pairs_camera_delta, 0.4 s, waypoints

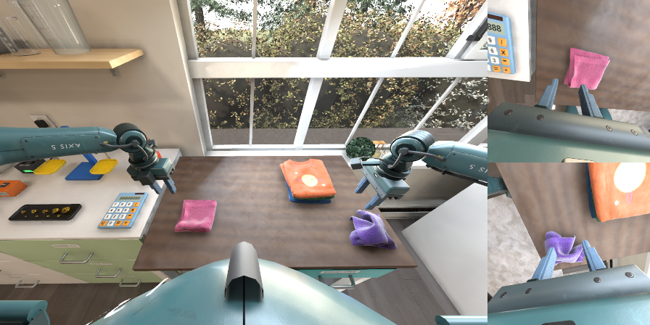R 384 113 517, -1 73 69, 1 -69 73, 50. L -262 91 544, 10 73 68, 99 -5 -9, 41. Base. Head 0 43. Camera 1381, 0 -73 -68

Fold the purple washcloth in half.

R: position x=+14 y=+18 z=+18 rotation rx=+0.0 ry=+3.8 rz=+3.6 grip=-7 | L: position x=+0 y=+0 z=+0 rotation rx=+0.0 ry=+0.0 rz=+0.0 | base forward=+0 left=+0 turn_left=+0.0
